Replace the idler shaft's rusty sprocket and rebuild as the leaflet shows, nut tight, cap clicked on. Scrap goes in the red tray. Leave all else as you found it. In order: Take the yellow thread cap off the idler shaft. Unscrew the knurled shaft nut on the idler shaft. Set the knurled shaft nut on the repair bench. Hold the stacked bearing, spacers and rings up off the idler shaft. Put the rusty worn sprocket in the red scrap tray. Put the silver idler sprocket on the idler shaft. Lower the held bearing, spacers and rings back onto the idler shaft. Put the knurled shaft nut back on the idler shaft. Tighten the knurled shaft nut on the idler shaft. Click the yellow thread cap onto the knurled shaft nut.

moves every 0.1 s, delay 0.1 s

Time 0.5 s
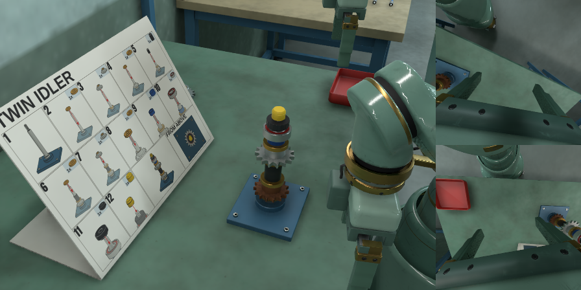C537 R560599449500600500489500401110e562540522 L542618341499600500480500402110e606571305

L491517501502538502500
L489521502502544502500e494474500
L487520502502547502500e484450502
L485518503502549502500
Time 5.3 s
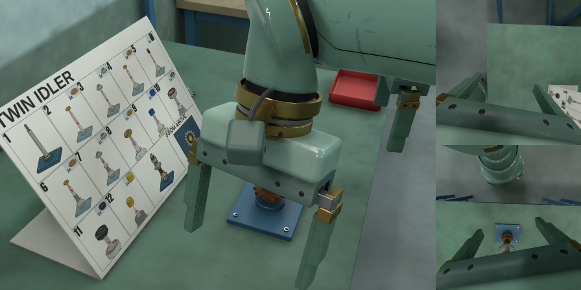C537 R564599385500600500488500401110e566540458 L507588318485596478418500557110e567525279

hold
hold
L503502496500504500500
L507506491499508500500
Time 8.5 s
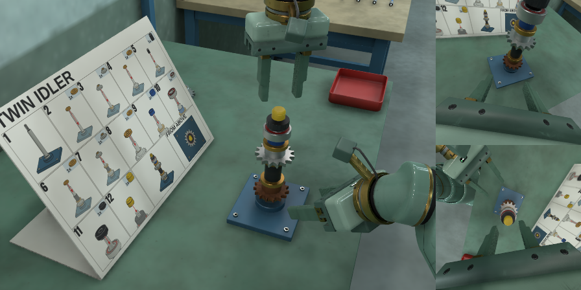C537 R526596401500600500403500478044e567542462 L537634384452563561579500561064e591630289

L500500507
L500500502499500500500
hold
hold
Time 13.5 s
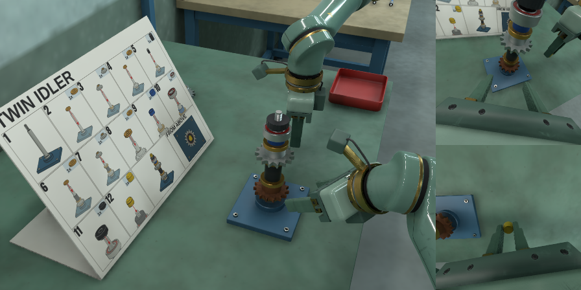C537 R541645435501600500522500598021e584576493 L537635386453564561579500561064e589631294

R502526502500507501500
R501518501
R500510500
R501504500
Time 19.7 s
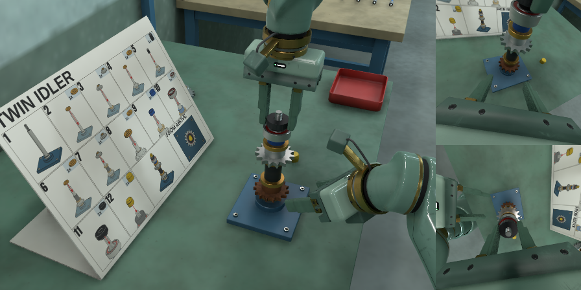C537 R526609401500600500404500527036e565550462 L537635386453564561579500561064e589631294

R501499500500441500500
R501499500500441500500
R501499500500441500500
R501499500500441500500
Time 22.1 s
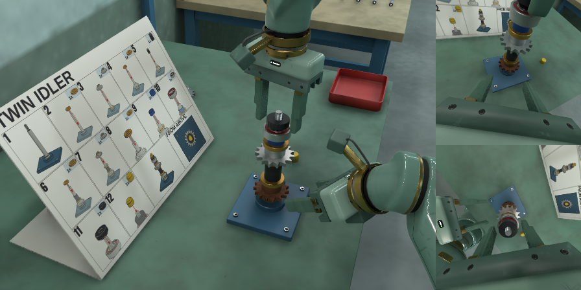C537 R526609401500600500428500570054e565552463 L537635386453564561579500561064e589631294

R500500500501559500500
R500500500500559500500
R501499500500559500500e499514501
R501500500500559500500
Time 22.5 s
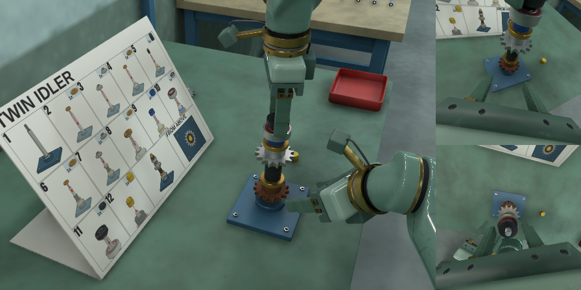C537 R526609401500600500510500599054e564555463 L537635386453564561579500561064e589631294

R500500500500559500500
R501500500500559500500
R501500500501559500500
R501500500501559500500
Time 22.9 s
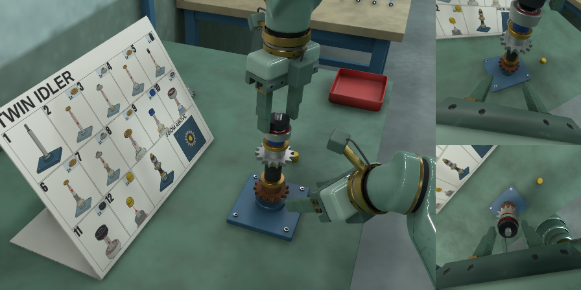C537 R526609401500600499584500554054e564561463 L537635386453564561579500561064e589630294

R500500500500559500500
R500500500500552500470
R501500500500522500500
R501500500500488500500
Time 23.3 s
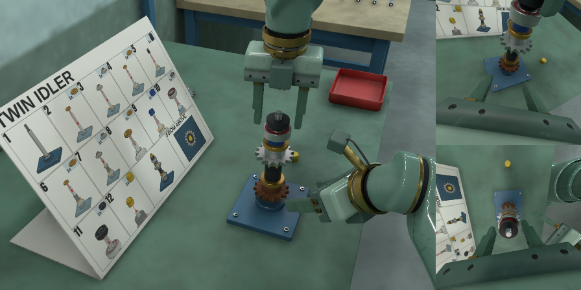C537 R526609401500600500596500471054e564566462 L537635386453564561579500561064e589630294

R501499500500462500500
R501499500500447500500
R501499500500441500500
R501499500500440500500e500490500
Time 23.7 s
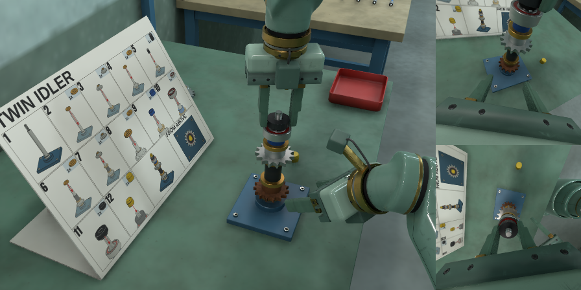C537 R526609401500600500599500516037e564562463 L537635386453564561579500561064e589630294

R501499500500440500500
R502499500500441500500
R502499500500441500500
R502499500500441500500
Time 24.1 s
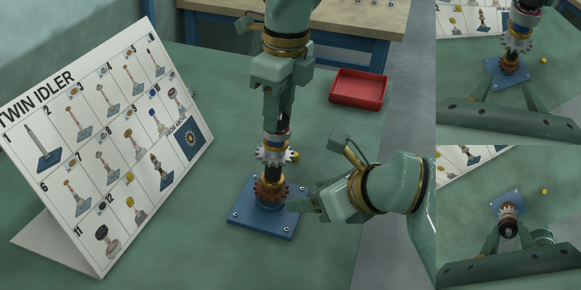C537 R526609401500600500548500588037e564558463 L537635386453564561579500561064e589631294

R502499500500441500500
R502499500500441500500
R502499501500440500500
R502499501500440500500
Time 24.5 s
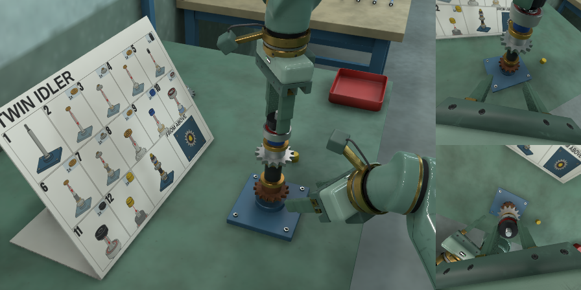C537 R526609400500600500462500592037e564553462 L537635386453564561579500561064e589631294

R502499501500441500500e501494500
R502499501500441500500
R501499501500441500500
R501499501500441500500
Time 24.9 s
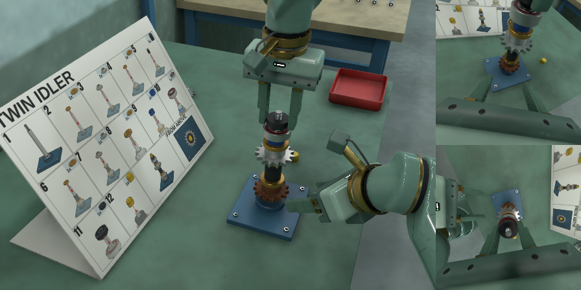C537 R526609400500600500404500527037e565549462 L537635386453564561579500561064e589631294

R501499501500441500500
R501499501500441500500
R501499501500441500500
R500499501500440500500
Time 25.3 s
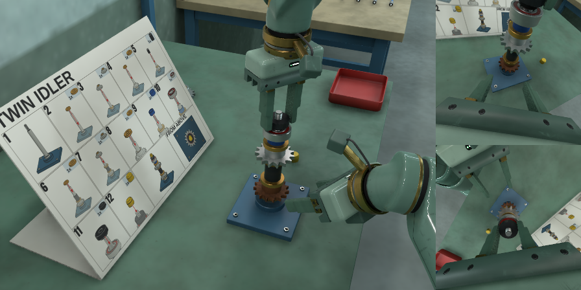C537 R526609400500600500418500442037e566546462 L537635386453564561579500561064e589631294

R500499501500441500500
R500499501500445501500
R500499500500466501500
R500499500500488500500
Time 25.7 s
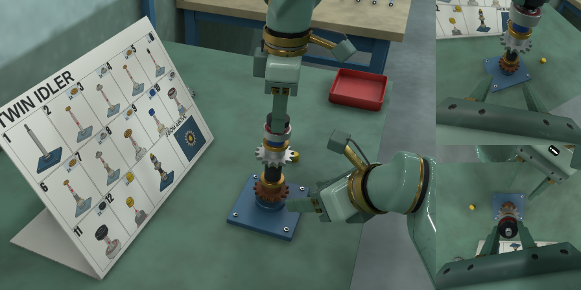C537 R526609401500600500492500400037e566543461 L537635386453564561579500561064e589631294

hold
hold
R500499500500512500517
R500499500500525500500
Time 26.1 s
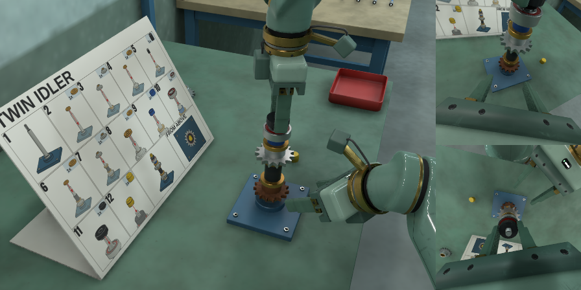C537 R526609401500600500503500400037e566543461 L537635386453564561579500561064e589631294

R501499500500540500500e499506502
R501500500500553500500
R501500500500558500500
R501500500500559500500
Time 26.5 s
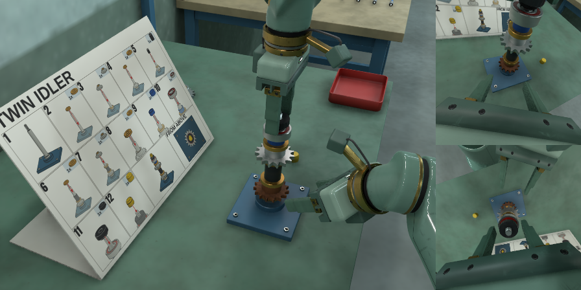C537 R526608401500600500448500415054e566545461 L537635386453564561579500561064e589630294

R500500500500559500500
R500500500500559500500
R501499501500559500500
R501499500500559500500
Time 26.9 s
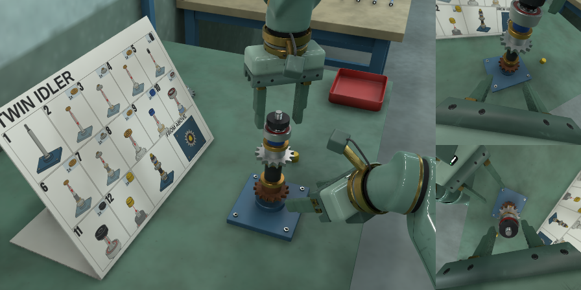C537 R526609401500600500401500487054e565548462 L537635386453564561579500561064e589630294

R501500500500559500500
R500500500500559500500e498511501
R500499500501559500500
R501500500500559500500
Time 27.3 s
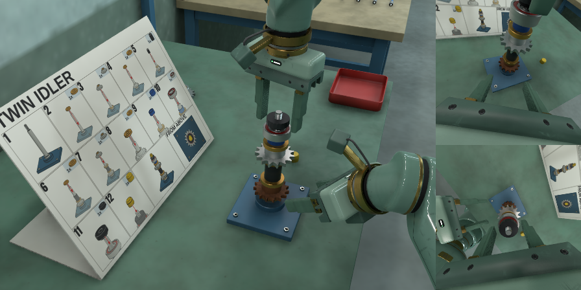C537 R526608401500600500428500570054e565551463 L537635386453564561579500561064e589631294

R501500500500559501500
R501500501500559500500
R500499500500559500500
R500500500500559500500
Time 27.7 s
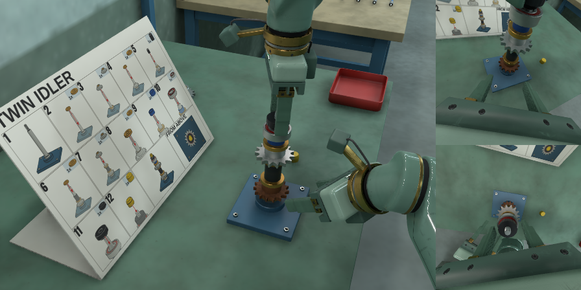C537 R526608401500600500510500599054e565555463 L537635386453564561579500561064e589631294

R501500500500559500500e498513498
R501500500500559499500
R501500500500559499500
R500500500501559500500
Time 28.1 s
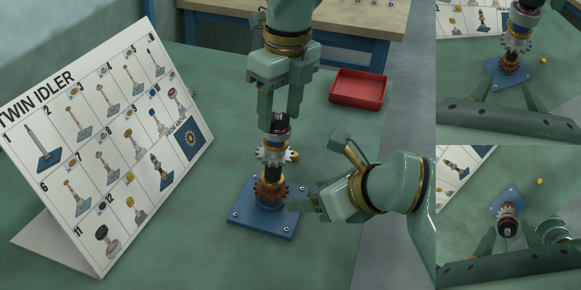C537 R526608401500600499584500554054e564560463 L537635386453564561579500561064e589630294

R500500500501559500500
R501499500500553500470
R501500500500522500500
R501499500500487500500
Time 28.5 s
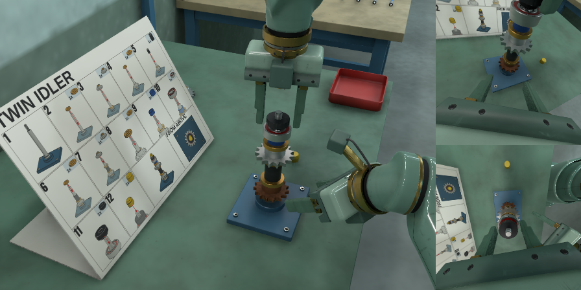C537 R526608401500600500596500471037e564565462 L537635386453564561579500561064e589630294

R501499500500461500500
R501499499500447500500e500491501
R501499499500442500500
R502499499500440500500
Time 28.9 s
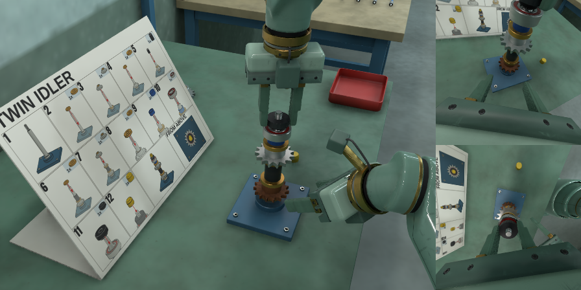C537 R526608401500600500599500516036e564562463 L537635386453564560579500561064e589631294

R502499500500440500500
R502499500500440500500
R503499500500440500500
R503499500500440500500
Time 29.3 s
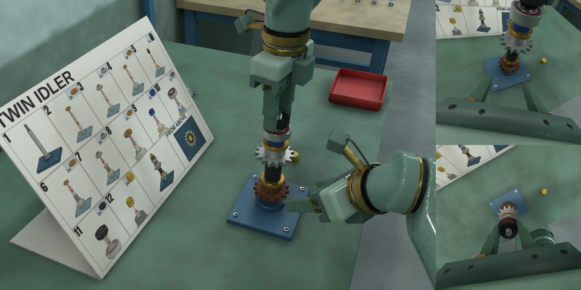C537 R525608401500600500548500588036e564557463 L537635386453564561579500561064e589631294

R503499500500441500500
R503499500500441500500
R503499501500440500500
R503499501500440500500e501494500
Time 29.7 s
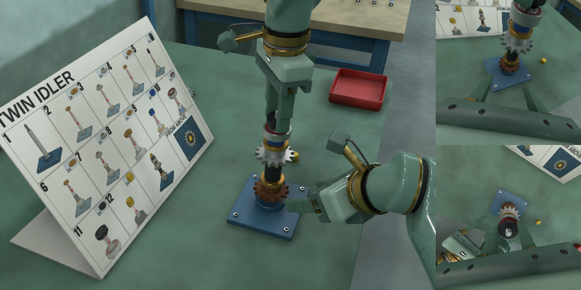C537 R525608400500600500462500592036e565552463 L537635386453564561579500561064e589631294

R503499501500441500500
R503499502501441500500
R502499502501441500500
R502499502501440500500
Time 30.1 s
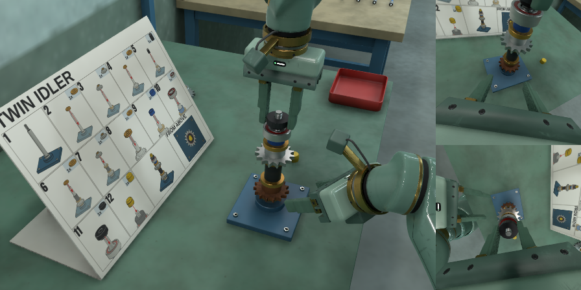C537 R526608400500600499404500528036e565549462 L537635386453564561579500561064e589631294

R502499502501440500500
R501499502501441500500
R501499502501441500500
R501499502501440501500
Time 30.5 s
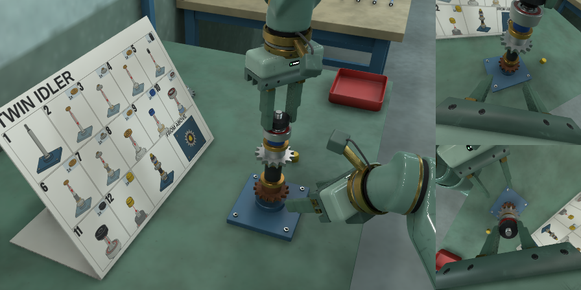C537 R526608400500600499418500442036e566546462 L537635386453564561579500561064e589631294

R500499501500440501500
R500499501500445500500
R500499501500466500500
R500499500500488501500
